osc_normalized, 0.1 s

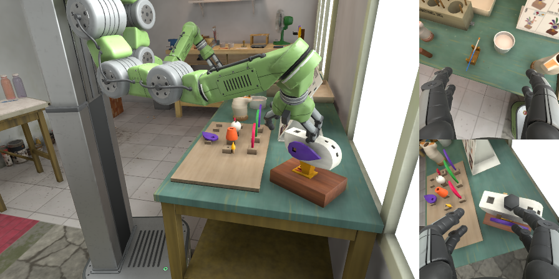R 595 -301 200, 19 61 -77, 85 -50 -18, 88, tips 19 -52 147, 18 52 146, -18 51 146, -18 -51 147. L 409 550 201, 57 2 -82, 4 -100 0, 126, tips 18 74 147, 18 -74 147, -18 -74 147, -18 74 147. Base. Camera 399 -1003 490, -4 91 -41, 100 2 -4

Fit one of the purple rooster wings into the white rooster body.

[0.001, 0.011, -0.001, -0.074, -0.032, 0.074, -0.40, 0.000, 0.000, 0.000, 0.000, 0.000, 0.000, 0.000, 0.000, 0.000, 0.000, 0.000, 0.000, 0.000, 0.000, 0.000, 0.000, 0.000, 0.000, -1.00, 0.000, 0.000, 0.000, 0.000, 0.000, 0.000, 0.000, 0.000, 0.000, 0.000, 0.000, 0.000, 0.000, 0.000, 0.000]
